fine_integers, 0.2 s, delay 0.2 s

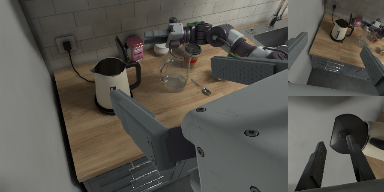R 631 -593 315, 88 47 -4, 19 -45 -87, 39. L 416 -97 611, 65 -57 -51, -66 -75 0, 104. Camera 400 44 747, 22 -63 -75, -93 -36 3
63148,-59325,31543,-16850,5031,-12024,3880,41633,-9684,61068,22987,-8701,13147,10400

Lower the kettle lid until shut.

64264,-58119,29614,-16470,5172,-11133,3880,41641,-9655,61064,22972,-8698,13158,10400
